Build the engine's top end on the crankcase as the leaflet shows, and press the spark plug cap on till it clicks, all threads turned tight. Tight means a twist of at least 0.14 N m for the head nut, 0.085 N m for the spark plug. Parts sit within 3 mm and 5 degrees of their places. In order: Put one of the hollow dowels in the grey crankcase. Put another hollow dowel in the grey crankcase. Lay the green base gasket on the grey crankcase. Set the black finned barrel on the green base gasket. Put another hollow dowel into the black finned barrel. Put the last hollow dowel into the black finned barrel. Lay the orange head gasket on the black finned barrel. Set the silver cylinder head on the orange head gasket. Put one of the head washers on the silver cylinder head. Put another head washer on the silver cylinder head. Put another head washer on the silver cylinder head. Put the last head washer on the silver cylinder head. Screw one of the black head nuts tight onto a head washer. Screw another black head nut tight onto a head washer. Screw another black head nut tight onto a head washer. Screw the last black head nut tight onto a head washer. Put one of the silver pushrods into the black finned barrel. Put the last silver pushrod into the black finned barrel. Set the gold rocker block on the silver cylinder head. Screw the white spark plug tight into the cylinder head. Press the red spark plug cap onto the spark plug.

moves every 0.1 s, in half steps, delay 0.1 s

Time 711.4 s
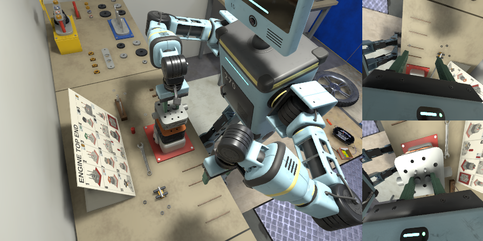C554 R499676386500600500408500460039e481630461 L537668315500600500408500460070e604638285

R502534500
R502530500
R500518500
hold
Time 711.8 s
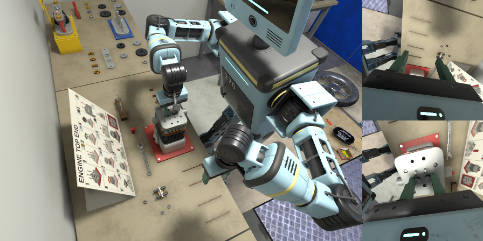C554 R499684386500600500408500460039e481634461 L537668315500600500408500460070e604638285

hold
hold
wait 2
R501494502
R501496502
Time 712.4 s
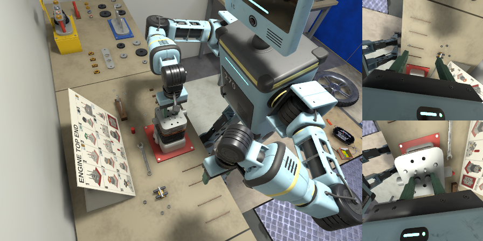C554 R499684386500600500408500460039e481634461 L537668315500600500408500460070e604638285

R500500502
R500502500
R500504500e500498500
R502504500e500498500
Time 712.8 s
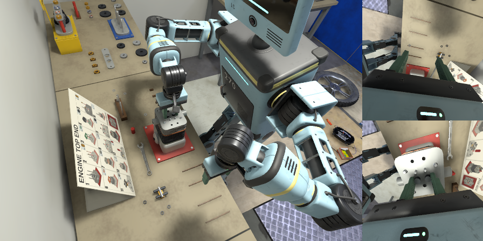C554 R499686387500600500408500460039e480635461 L537668315500600500408500460070e604638285

R502502500
R502502500
hold
R500492500
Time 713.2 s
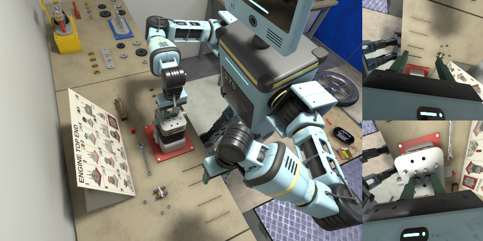C554 R499686387500600500408500460039e480635461 L538668315500600500408500460070e604638285

hold
hold
hold
hold
hold
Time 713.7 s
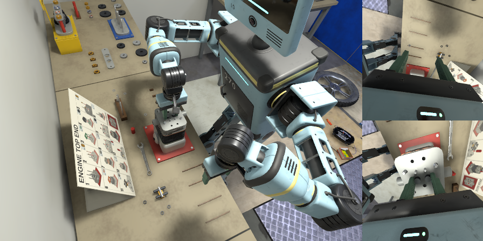C554 R499686387500600500409500460039e480635461 L537668315500600500408500460070e604638285

R502500500500500500512
hold
hold
hold
hold
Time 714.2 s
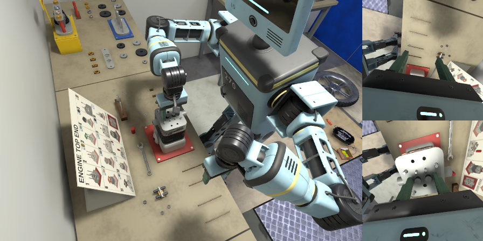C554 R499686387500600500409500460051e480635461 L538668315500600500408500460070e604638285

hold
R500500500
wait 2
R500484500
R500466500
R500454500
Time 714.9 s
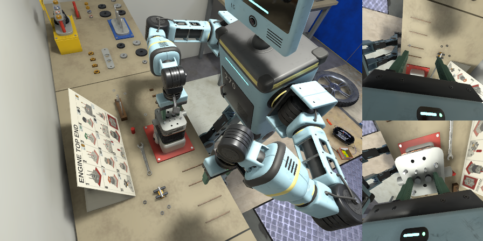C554 R499684387500600500409500460051e481633461 L538668315500600500408500460070e604638285

R499456504500502500476
R488474514
R474494531
R454518553
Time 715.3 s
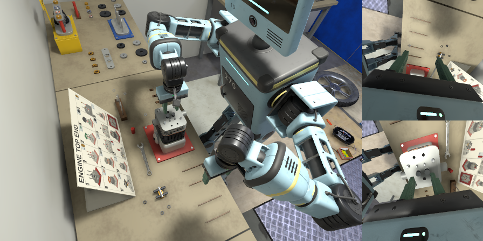C554 R497677389500600500408500461027e480631465 L538668315500600500408500460070e604638285

R437536571
R429554582
R430564584
R434574579
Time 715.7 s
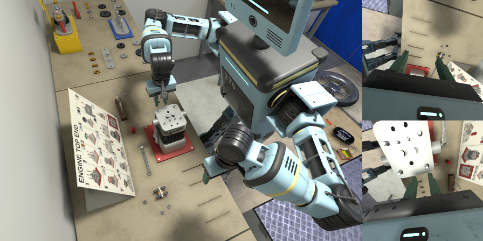C554 R484686404500600500408500461027e477638483 L538668315500600500408500460070e604638285

R437582571e502538575
R444594563500500500500e505540563
R452602554
R463608541
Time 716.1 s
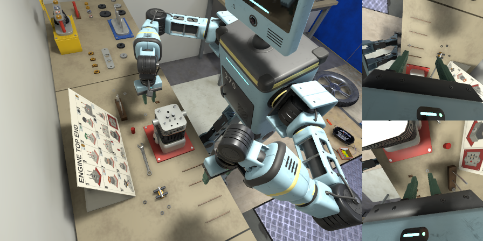C554 R471705419500600500408500460027e478648497 L538668315500600500408500460070e604638285

R473604528
R486594517
R494576507
R498550500
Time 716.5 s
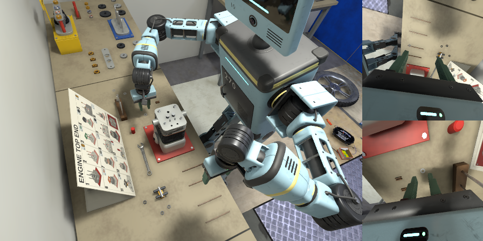C554 R467726425501600500408501460027e479657499 L538668315500600500408500460070e604638285

R498530500
R500514500
hold
hold
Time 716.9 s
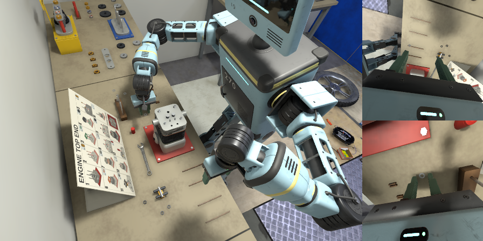C554 R467732425500600500408500460027e479659498 L538668315500600500408500460070e604638285

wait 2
R500500500
R502504500
R504510501
R502512500
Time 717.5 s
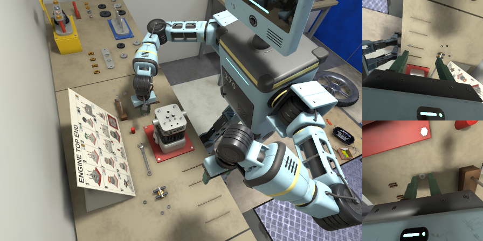C554 R467733425500600500408500460027e479660498 L538668315500600500408500460070e604638285

R500512500
R500510500
R500510500
R500510500
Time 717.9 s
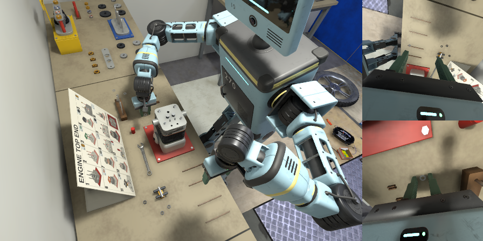C554 R467735425500600500408500460027e479661498 L538668315500600500408500460070e604638285

R500512502
R500500500
hold
hold
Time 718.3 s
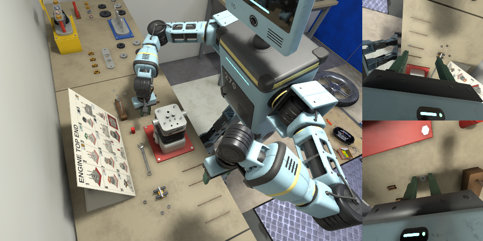C554 R467735425500600500408500460027e479661498 L538668315500600500408500460070e604638285

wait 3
R500502502
hold
hold
R500504502500500500472
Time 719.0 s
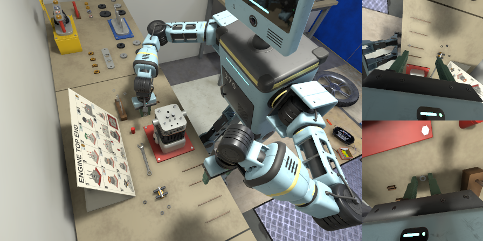C554 R467735425500600500408500460027e480661498 L538668315500600500408500460070e604638285

hold
hold
hold
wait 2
R500484500
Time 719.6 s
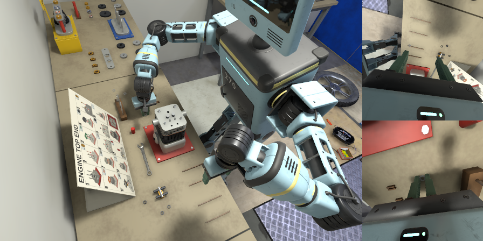C554 R467735425500600500408500460014e480661498 L538668315500600500408500460070e604638285

R500460498
R502422492
R509394488
R517378473
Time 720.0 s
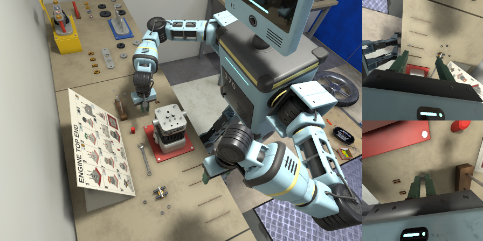C554 R468720423500600499408500460014e479655499 L538668315500600500408500460070e604638285

R527378457
R537384441e490442446
R544392430e494440433
R548404421
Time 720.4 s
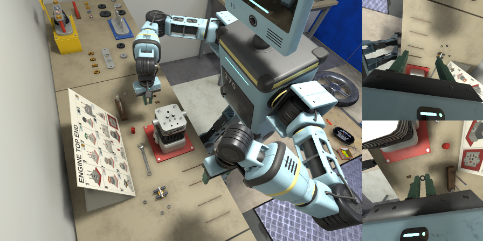C554 R475695412500600500408500460014e477642489 L538668315500600500408500460070e604638285

R551416418
R547436427
R538454437
R525474457
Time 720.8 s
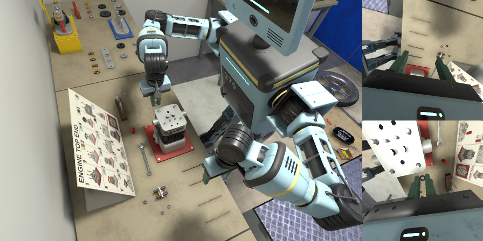C554 R484681396500600500408500460014e478634472 L538668315500600500408500460070e604638285

R517490473
R507508489
R501518496
R500516500
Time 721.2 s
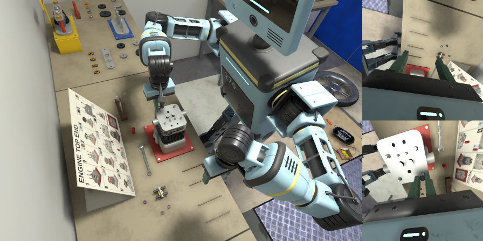C554 R487681392500600500408500461014e479635468 L538668315500600500408500460070e604638285

R500506500
hold
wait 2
R500502502
R500504502
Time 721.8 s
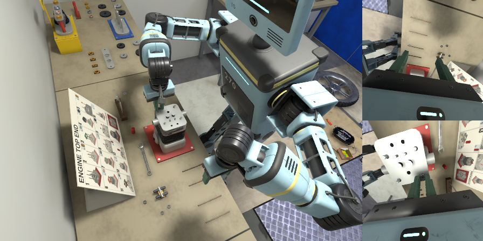C554 R487682392500600500408500460014e479635469 L538668315500600500408500460070e604638285

R500508502
R500510502
R500510502
R500510500
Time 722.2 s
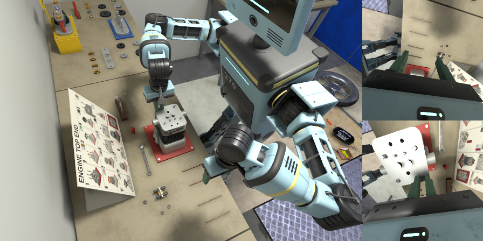C554 R487684393500600500408500460014e479636469 L538668315500600500408500460070e604638285

R500510500
R500510500
R500510500
R500512500
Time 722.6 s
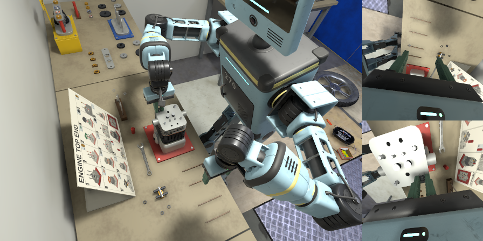C554 R487686393500600500408500460014e478637469 L538668315500600500408500460070e604638285

R500512500
R500512500
R500512500
R500500500
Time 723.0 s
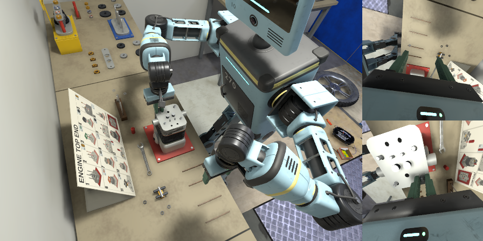C554 R487687393500600499408499460014e478638469 L538668315500600500408500460070e604638285

hold
hold
hold
hold
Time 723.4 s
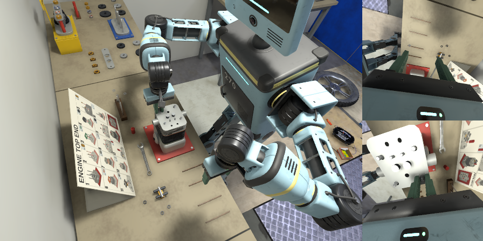C554 R487687393500600500408500460014e478638469 L538668315500600500408500460070e604638285

hold
R498500500500500500510
R498500500500500500507
R500500500
hold
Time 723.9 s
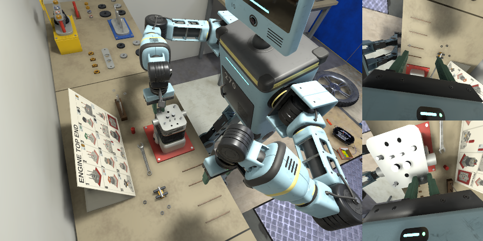C554 R486687393500600500408500460021e478638469 L538668315500600500408500460070e604638285

hold
hold
R500482500
R500466500
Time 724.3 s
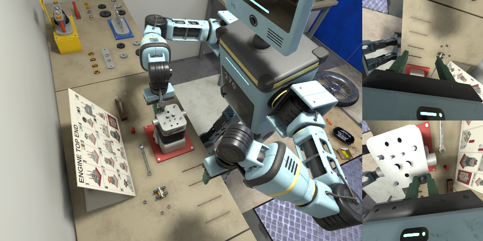C554 R486686393500600500408500460021e478637469 L538668315500600500408500460070e604638285

R497464503500498500500
R491478510502496500507
R476502531500494500500
R458528556500494500500
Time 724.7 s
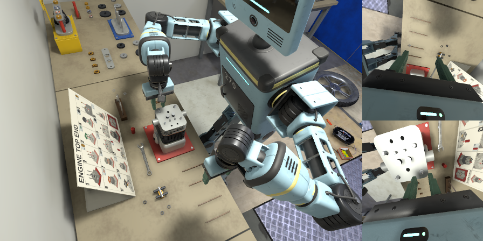C554 R484681396500600500409500458028e478635472 L538668315500600500408500460070e604638285

R440548578500492498500
R429558590500490500500
R426564593500490500500
R427566596500490500500
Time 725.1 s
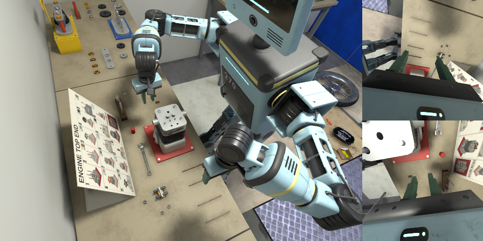C554 R472691411500600500412500453028e477641485 L538668315500600500408500460070e604638285

R427568596500492500500e513528583
R426568593500492500500e515524574
R426568591500492500500e517524564
R428570594500492500500
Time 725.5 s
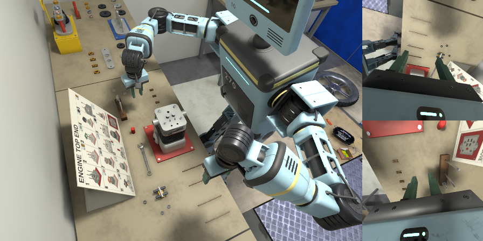C554 R454708434501600500416501446028e480649506 L538668315500600500408500460070e604638285

R428566592500490502500
R431570590501490502500
R438562578500492502500
R450552564500492502500
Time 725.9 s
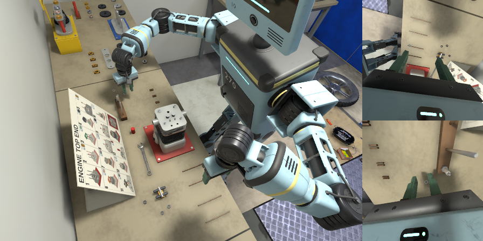C554 R440722453500600500420501441028e484654515 L538668315500600500408500460070e604638285

R465542543500494502500
R479534528500496500500
R491528512
R497524503
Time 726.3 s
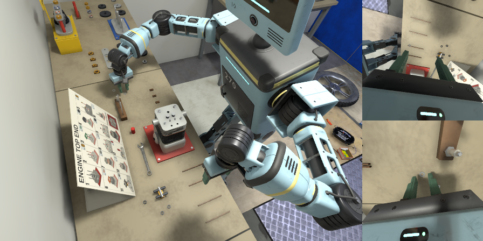C554 R435730460501600500422501438028e484657516 L538668315500600500408500460070e604638285

R498516500
hold
hold
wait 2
R502502499
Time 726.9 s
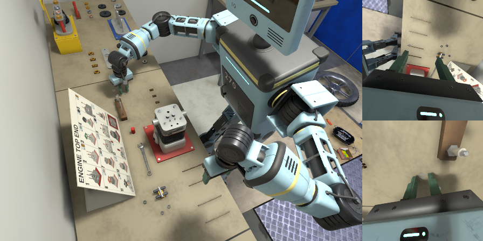C554 R434732460500600500422500438028e484658515 L538668315500600500408500460070e604638285

R504506501500498502500
R506510501
R502510500
R500510500
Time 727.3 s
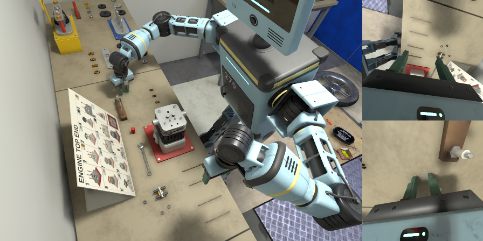C554 R435734460500600500422500437028e485659516 L538668315500600500408500460070e604638285

R500512500
R500512500
R500512500
R500500500
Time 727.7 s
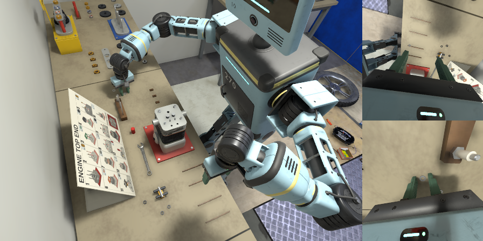C554 R435735460499600500422500437028e485660515 L538668315500600500408500460070e604637285

hold
hold
hold
hold
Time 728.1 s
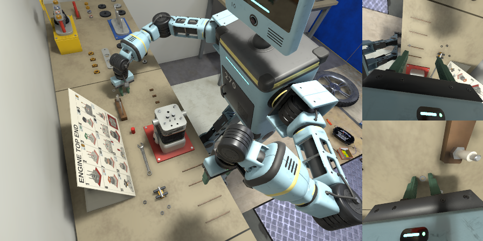C554 R435735460499600500422500437028e485660516 L538668315500600500408500460070e604638285

hold
R500502500
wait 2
R500504500500500500472
hold
R498502500500500500500
hold
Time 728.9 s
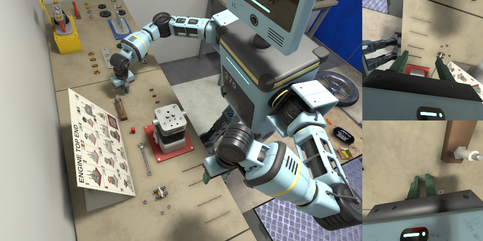C554 R435735460500600500422500437014e485660515 L538668315500600500408500460070e604638285

hold
hold
R500486500
R502468499
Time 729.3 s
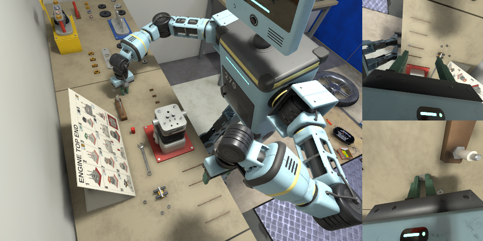C554 R435735460500600500422500437014e485659516 L538668315500600500408500460070e604638285

R508458492
R521458482
R545450459
R568438438
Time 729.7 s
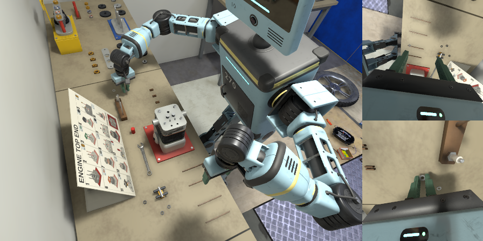C554 R440725456499600500422500437014e485656517 L538668315500600500408500460070e604638285

R584432426
R589432421
R592432417
R594432418500500498500e481470452
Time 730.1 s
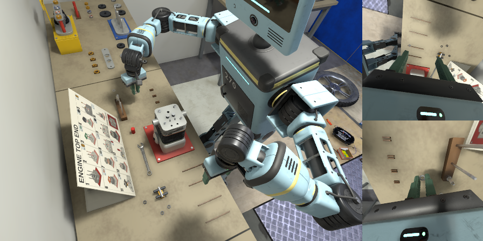C554 R456712441499600500422499438014e483653515 L538668315500600500408500460070e604638285

R594432418
R592432417
R592434417
R592434419
